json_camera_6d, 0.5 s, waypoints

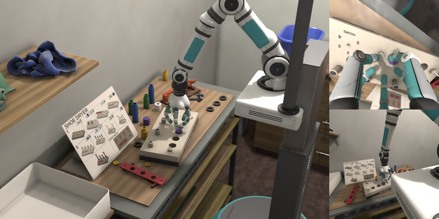R 66 53 2286, -2 86 52, -78 31 -55, 51, tips 0 -32 147, 30 -10 147, 20 28 146, -20 27 146, -31 -10 146. Base. Camera 1370, 0 -85 -53
{"arm": {"position": [0.066, 0.053, 2.286], "rotation": [0.629, 0.412, -0.660, -0.778, 0.313, -0.545], "gripper": 0.051, "thumb": [0.000, -0.032, 0.147], "index": [0.030, -0.010, 0.147], "middle": [0.020, 0.028, 0.146], "ring": [-0.020, 0.027, 0.146], "little": [-0.031, -0.010, 0.146]}, "base": [0.000, 0.000, 0.000]}

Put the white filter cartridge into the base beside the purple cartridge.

{"arm": {"position": [-0.001, -0.057, 2.433], "rotation": [0.806, 0.312, -0.503, -0.592, 0.423, -0.686], "gripper": 0.049, "thumb": [0.000, -0.033, 0.147], "index": [0.031, -0.010, 0.147], "middle": [0.019, 0.026, 0.146], "ring": [-0.019, 0.026, 0.147], "little": [-0.031, -0.011, 0.146]}, "base": [0.000, 0.000, 0.000]}
